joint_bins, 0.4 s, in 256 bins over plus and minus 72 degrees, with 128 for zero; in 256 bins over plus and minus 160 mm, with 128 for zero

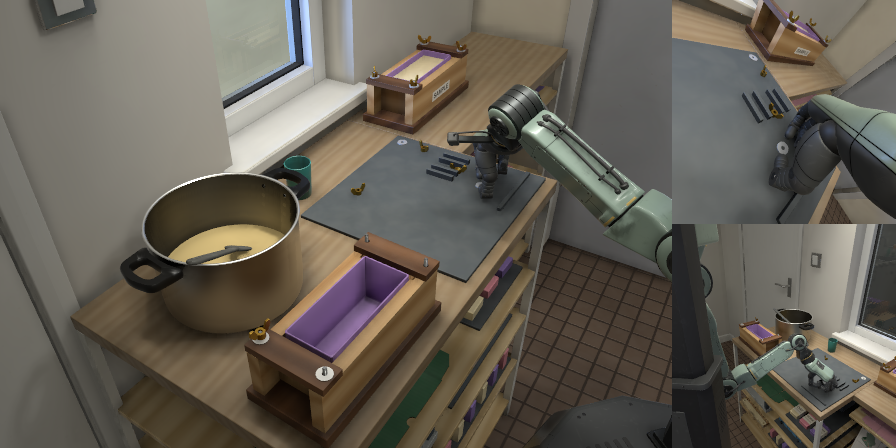R joints 59 2 113 -28 -89 44, 251 -450 5, 0 -1 -100, -33 -94 1, 17, tips 22 31 129, 23 82 130, 8 52 90, -14 48 80. Torso joints 583. Base. Camera 757 498 703, -16 -78 -60, -97 24 -4

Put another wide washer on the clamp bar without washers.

128 128 128 128 128 128 20 128 130 128 129 124 128 128 128 128 128 128 128 128 128 128 128
